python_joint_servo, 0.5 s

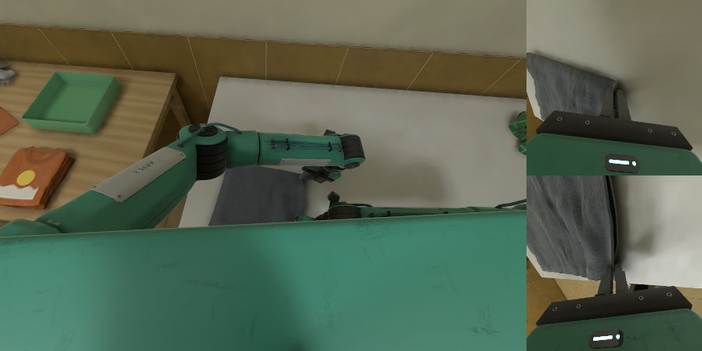R joints 27 52 -87 132 26 -57 99, 266 -112 822, 10 40 -91, -22 -88 -42, 6. L joints 58 -18 -101 62 55 -100 72, 455 -161 823, 10 41 -91, -22 -88 -42, 5. Torso joints 753. Base. Head -3 63. Camera 116 -6 1524, 45 -2 -89, -5 -100 0
right.servo_j([0.476, 0.914, -1.522, 2.303, 0.452, -1.003, 1.726])
right.gripper.move(0.006)
left.servo_j([1.013, -0.307, -1.760, 1.077, 0.957, -1.737, 1.254])
left.gripper.move(0.005)
torso.move(0.753)
base.move(0.000, 0.000, 0.000)
head.move(-0.052, 1.100)

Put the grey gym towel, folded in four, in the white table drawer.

right.servo_j([0.525, 0.894, -1.499, 2.377, 0.527, -1.158, 1.748])
right.gripper.move(0.005)
left.servo_j([1.044, -0.255, -1.693, 1.188, 0.987, -1.762, 1.264])
left.gripper.move(0.004)
head.move(-0.050, 1.098)
